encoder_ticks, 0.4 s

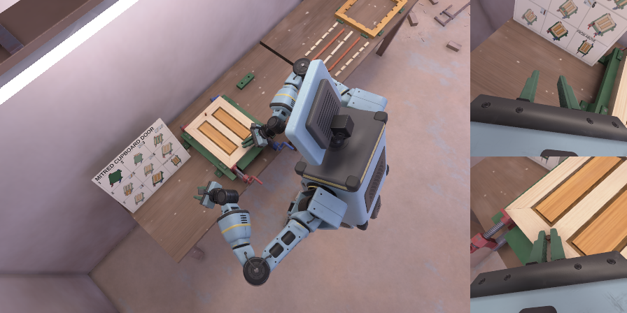R joints 109 25 -102 120 -150 56 72, 481 49 928, 56 53 -64, 69 -72 0, 9. L joints 130 79 -109 125 -134 60 68, 538 394 1005, 74 10 -67, 13 -99 0, 34. Torso joints 423. Base. Camera 180 601 2360, 20 -31 -93, -88 -48 -3
3288,2330,893,3414,346,2687,2868,9,3532,2946,804,3475,526,2731,2820,34,423,0,0,2048

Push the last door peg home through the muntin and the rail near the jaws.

3280,2330,894,3412,338,2686,2867,0,3532,2946,804,3476,527,2732,2820,34,423,0,0,2048
